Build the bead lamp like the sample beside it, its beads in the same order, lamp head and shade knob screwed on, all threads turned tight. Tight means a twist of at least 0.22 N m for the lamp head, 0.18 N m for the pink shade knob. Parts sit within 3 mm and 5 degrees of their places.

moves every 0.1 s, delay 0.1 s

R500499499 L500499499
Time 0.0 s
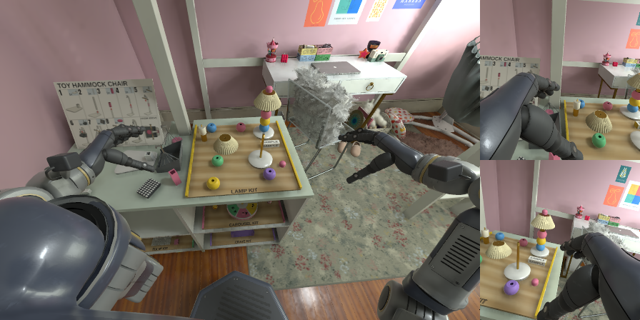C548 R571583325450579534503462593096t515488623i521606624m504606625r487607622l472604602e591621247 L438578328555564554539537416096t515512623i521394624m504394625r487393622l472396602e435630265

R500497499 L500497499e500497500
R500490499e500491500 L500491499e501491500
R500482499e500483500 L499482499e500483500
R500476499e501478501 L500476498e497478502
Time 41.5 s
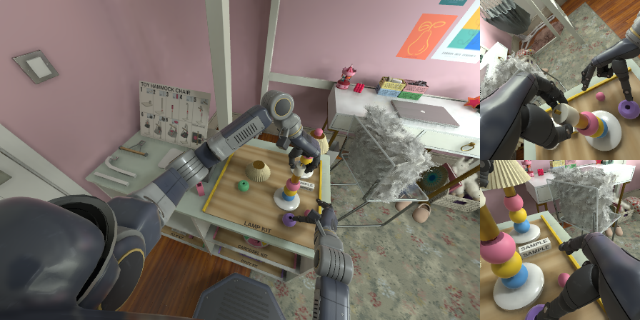C548 R564646318472574562586491550096t515488623i524604625m506606625r490540566l478539560e533624201 L552610340500600500404500529027t515474624i524431626m506433625r491459558l479460552e467595325

L502501501500550499500t500493498i499504499m500503499
L502501501499531499500t500497500i500501500m500501500r500500499
L502501501500506500500t500501500i500499500m500499500r501501501l500501501
L500501502501478501500t500502500i500497500m500498500e471517501
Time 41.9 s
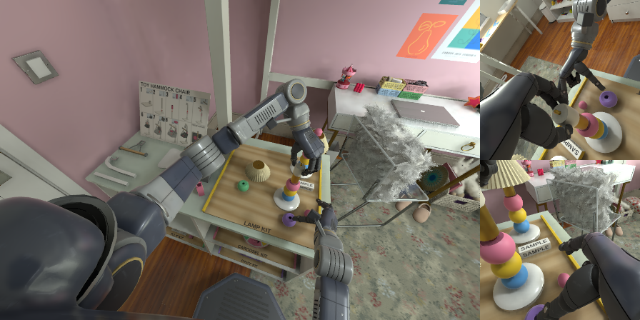C548 R564646318472574562586491550096t515488623i524604625m506606625r490540566l478539560e532624201 L552609339500600499436501577028t515475624i524431626m506433625r490459557l478459551e479584327

L500502502500457501500t501503500i500496500m500497500
L500502502500448500500t501504500i500495500m500496500
L502502502500446500500t500504500m500495499r500501502l500500503
L503502501500446500500t500503500r499499505
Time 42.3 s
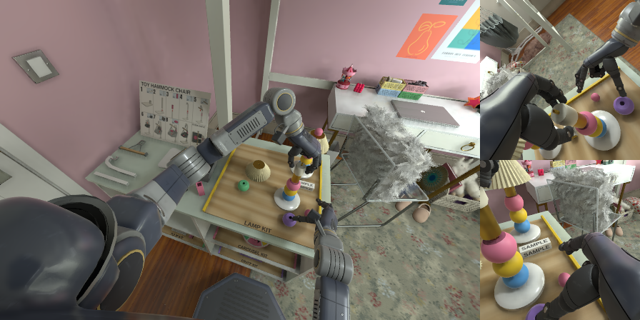C548 R564645318473574562586491550096t515488623i524604625m506606625r490540566l478539560e533624201 L551609340500600500403500523037t515479624i524426626m506427626r491460558l478460553e469592326

L503502501500446500500r499499505l501501503
L502502501500445500500m500500501r499500504l501501503e495509494
L502502501500445500500t500495500i500505500m500503501r500500504l501500504
L502502502500446501500i500506500m500511500
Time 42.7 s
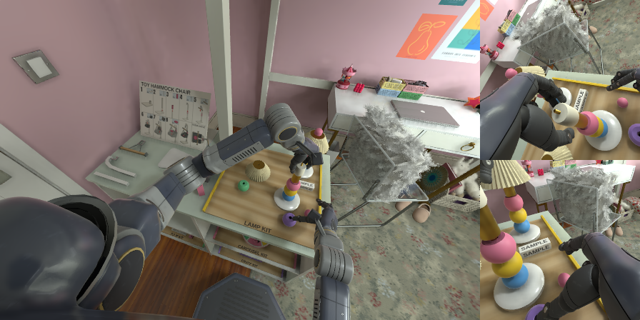C548 R565646318472574562586491550096t515488623i524604625m506606625r490540566l478539560e533624201 L552609340500600500417501444041t515481624i524425626m506425625r490460563l479461557e465599323

L502502502499446501500t500495500i500506500m500508500r500500502
L502502501500446501500t500496500i500506500m500506500l500500501
L502502501500449501500t500499500i500502500m500500499e535491494
L502502501500469501500t501495499i499503499m500502499r500500499l500500499
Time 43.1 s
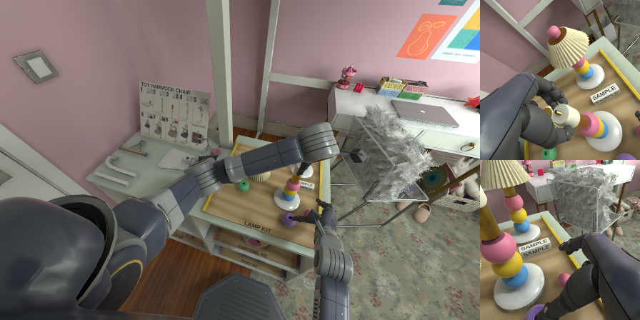C548 R564646318472574562586491550096t515488623i524604625m506606625r490540566l478539560e533624201 L552609340501600500484501401029t514476625i524431626m506433626r490460566l479461559e479598320

L502502501500494501500t503490497i499504498m500504498r500500497l500500497
L501502502500521501500t503488497m500505498l501500497
L501501502500543501500i499504499r500500497
L502501501499552500500t501488498i499505499m500504499r500500497l501499497e453510507
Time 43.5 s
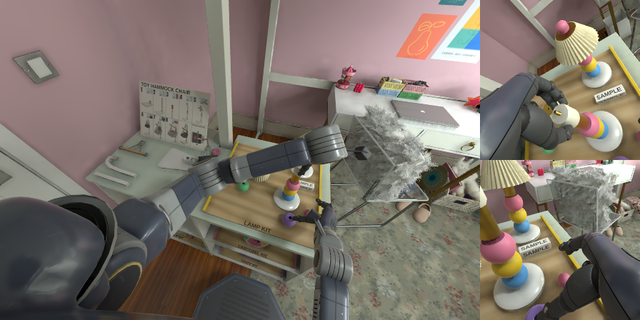C548 R564646318472574562586491550096t515488623i524604625m506606625r490540566l478539560e532624201 L551610340500600501478501402027t516476624i524432625m506434624r490460563l479461557e482597320

L502501501499554500500t499488498i499506499
L502501501500555500500r500500497
L502501501500555499500m500505499r500500497l500500498
L502501500500555499500
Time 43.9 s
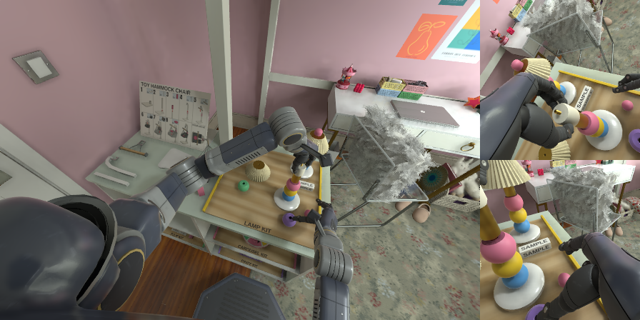C548 R564646318472574562586491550096t515488623i524604625m506606625r490540566l478539560e533624201 L552610340499600500420500440027t517474624i524431625m506433625r490460561l479460554e467599322

L502501500500555499500t498490497r500499497l500500498
L501501501499555499500
L501501501499555500500
L502501500499555500500m500506498r499499499l500499499
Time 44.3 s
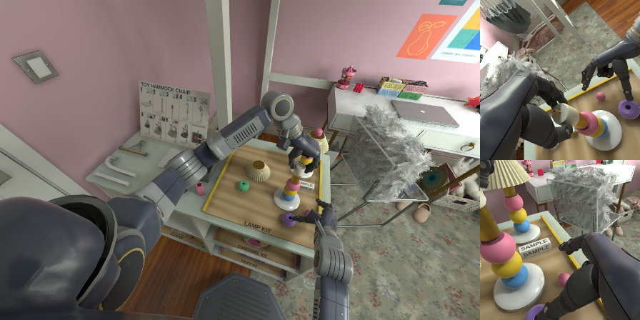C548 R564646318472574562586491550096t515488623i524604625m506606625r490540566l478539560e533624201 L552610340500600500404500529027t515474624i524431625m506433625r490459557l479460552e466594325

L502501500499551499500
L502500501499531499500e513482504
L501500501500511500500t501492498i500505499r500498499l500499499
Lt502490498i500506499
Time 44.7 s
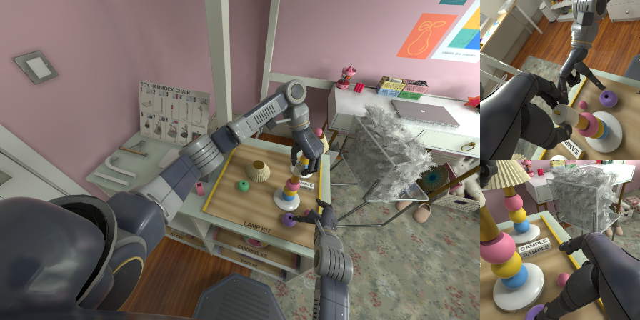C548 R564646318472574562586491550096t515488623i524604625m506606625r490540566l478539560e532624201 L551610340500600499437501577027t514475624i524432625m506433625r490458557l478459551e478583327

hold
L502501502
Lt501491498i499505499m500505499
Lt500496499i499502499m500502499
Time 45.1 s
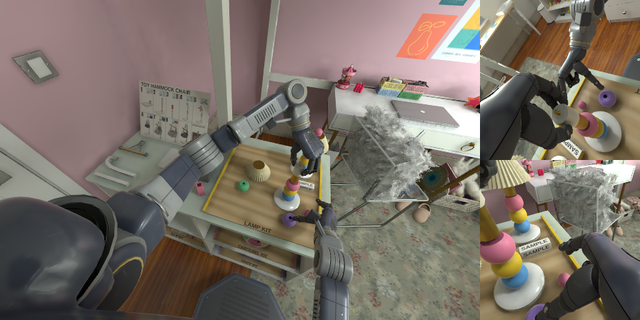C548 R564646318472574562586491550096t515488623i524604625m506606625r490540566l478539560e532624201 L552610340500600500437500578027t514475624i524432626m506433625r490457556l478458550e479583328

L502501502500497500500t500501500i500499500m500499500
L501501502500481500500t500502500i500498500m500498500
L501501502500460501500t500503500i500497500m500497500
L500501502500449501500t500504500i500496500m500497500
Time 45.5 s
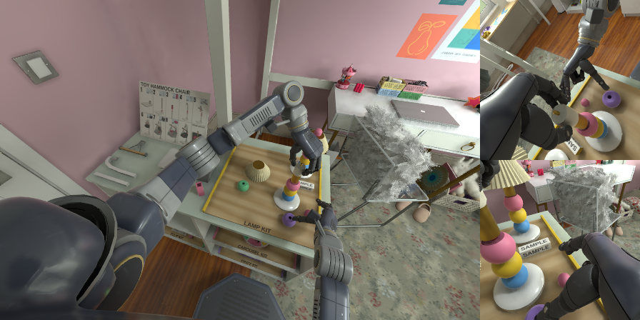C548 R564646318472574562586491550096t515488623i524604625m506606625r490540566l478539560e532624201 L551610340500600500422500563031t514476624i524430626m506430626r490457556l478458550e475585328

L501502501500446500500t501504500i500495499m500495499r500502504l500501503e462527492
L502502501500446500500t501503500m500496499r500501503
L503502500499446500500i499498500r500502507l501502506
L503501500499446500500m500499500r500500504l501501503
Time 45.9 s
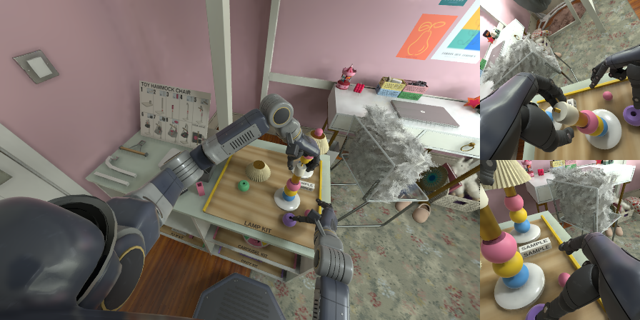C548 R565646318472574562586491550096t515488623i524604625m506606625r490540566l478539560e533624201 L552610340500600500401500486040t515480624i524425625m506425625r490458559l478459553e464596325

L503501501500446500500t500498500i500502500m500502500r500501506l501501506
L503502501500446501500t500490500i500510500m500510500r500501504
L502502501500446501500t501497500i500501500m500501500
L502502502500446501500t501500500i500501500m500501500e533493497
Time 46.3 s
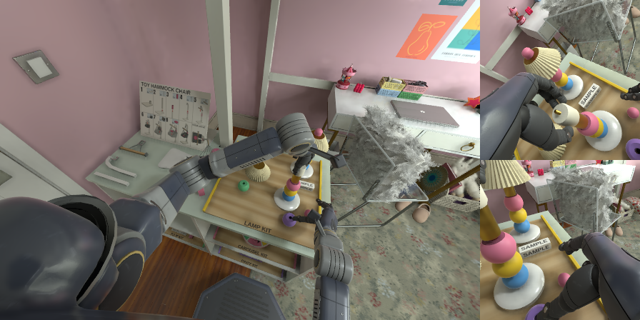C548 R565646318472574562586491550096t515488623i524604625m506606625r490540566l478539560e533624201 L552610340501600500443500418031t515476624i524429625m506430625r490460565l479461559e469598323

L502502502500447501500t501502500i500501500m500504500
L502502501500464501500t500501500i500501500m500504500
L502502501500488501500i500499500m500504500
L501502501500516501500t500498500i500501500m501500500
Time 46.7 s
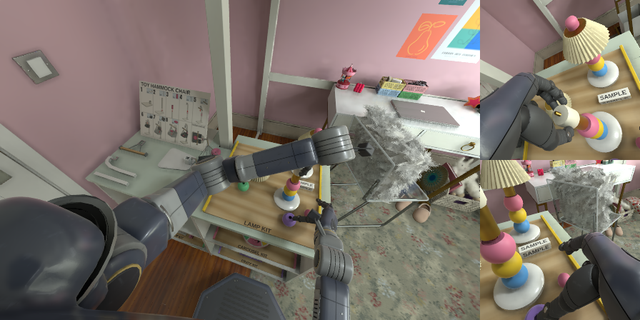C548 R564646318472574562586491550096t515488623i524604625m506606625r490540566l478539560e532624201 L552609340501600501501501400032t515478624i524429625m506432625r490460566l479461560e484595320

L501502501499540501500t500494499i500504499m500502499r500500499l500500499e460508509
L501502501499551501500t501489498i499506499m500504499r500500497l500500497
L501501501500554500500t501489498i499506499l501500497
L502501501500555500500t500490498m500504499r500500497
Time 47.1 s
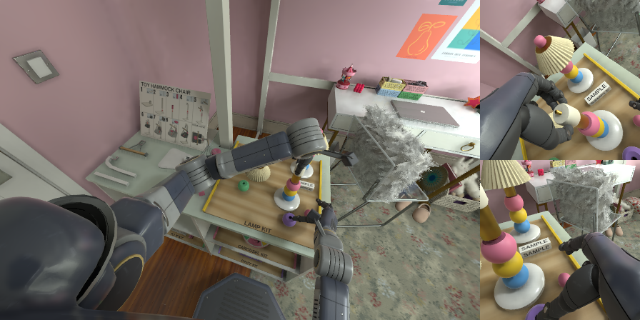C548 R564646318473574562586491550096t515488623i524604625m506606625r490540566l478539560e533624201 L552610340500600500445500416028t516475624i524431625m506434625r490460564l479461558e474597323

L503501500500555500500i499507499m500504499r500500497l501499498e467501503
L503501500499554499500l500500498
L502501500499554499500m500505498r500500497l500500498
L501501500499555499500r500500497l500500498
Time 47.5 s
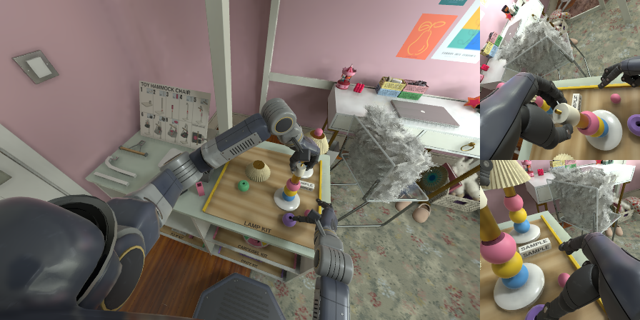C548 R564646318472574562586491550096t515488623i524604625m506606625r490540566l478539560e533624201 L552610340500600500401500483027t515474624i523431625m506433625r490460561l479460555e463596324

L502501500499555499500
L502501500499555500500r500499497l500499498
L502501501499553500500t500493499i500506499m500504499r500499498
L502501501500536499500t500497500i500502500m500501500r500500499
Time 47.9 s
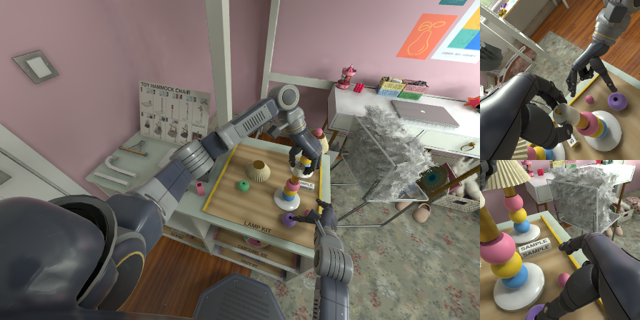C548 R564646318473574562586491550096t515488623i524604625m506606625r490540566l478539560e533624201 L552610340500600500421500562027t515475624i523431625m506434625r490460558l479460553e471588327

L501501501500512499500t500501500i500499500m500499500r500501501l500501501
L500501502500483500500t500501500i500498500m500498500e474514501
L500502502500460501500t501503500i500497500m500497500r500500501
L500502502500449501500t501504500i500496500m500497500
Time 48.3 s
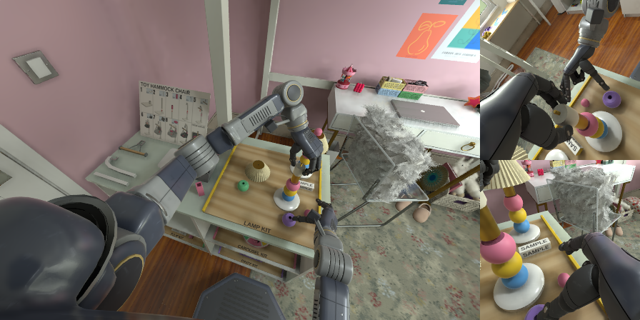C548 R564646318472574562586491550096t515488623i524604625m506606625r490540566l478539560e532624201 L551610340500600500428500569030t515476624i523430626m506431625r490460558l478460553e475584328

L502502502500445500500t500504500i500496500m500496499r500500503l501500502
L503501502500445500500t500503500m500497499r500500504l501501503e469521492
L503501501500446500500r500501503
L502501500500446500500r500500502l500501502
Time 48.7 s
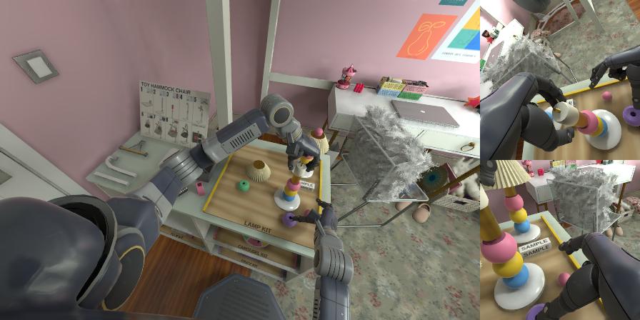C548 R565646318472574562586491550096t515488623i524604625m506606625r490540566l478539560e533624201 L552610340499600500401499486040t515480624i524425626m506426625r491460562l479461556e463594325

L502502500500446500500t500497500i500504500m500501501r499499504l500500503
L503502501500445500500t500495500i500506500m500510501
L503502501500445500500m500511500
L502501501500446501500t500496500i500506500m500506500r500500501e534492497
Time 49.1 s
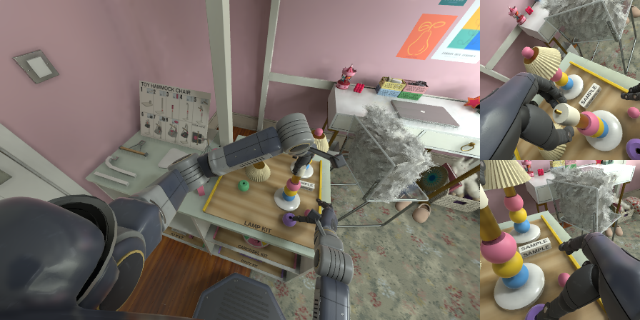C548 R565646318472574562586491550096t515488623i524604625m506606625r490540566l478539560e533624201 L552610340501600500443500418032t515477624i524429626m506430626r490460565l479461559e468597324

L502501501500448501500t500501500i500502500
L502501501500465501500t501495499i500503499m500501499r500500499
L502502501500488501500t502490498i500503499m500504498r500500497l500499498
L502502502500516501500t502489498l501500497
